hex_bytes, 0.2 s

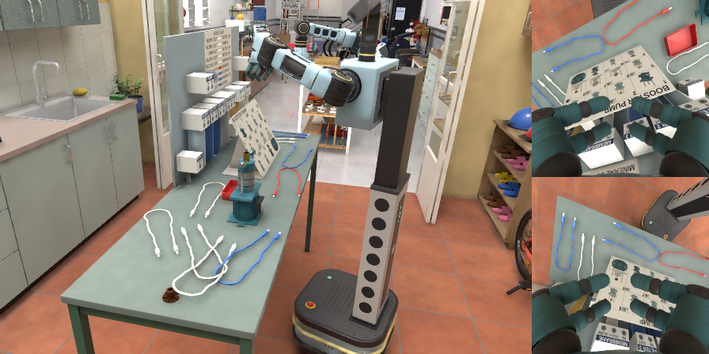R 171 321 2006, 0 100 0, 15 0 -99, 22, tips 19 -19 109, 19 19 109, -19 19 109, -19 -19 109. L -23 321 1785, 0 100 0, -60 0 -80, 22, tips 19 19 109, 19 -19 109, -19 -19 109, -19 19 109. Base. Camera 722, 1 40 92, 100 -3 0

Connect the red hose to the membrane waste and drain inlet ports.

7EB7F1809800800800CE28008008008008008008008008008008008007E780480B800800800CD0800800800800800800800800800800800800A0C83A78D
